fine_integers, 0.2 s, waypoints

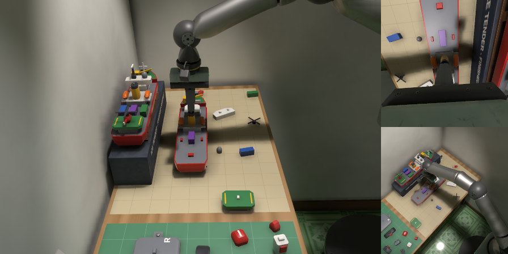R 716 -42 133, 1 0 -100, 100 0 1, 0. Camera 660 850 649, 6 -83 -55, -100 -3 -6
71615,-4233,13262,22216,22115,79,0

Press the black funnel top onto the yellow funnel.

71626,-4264,12829,22223,22152,44,0
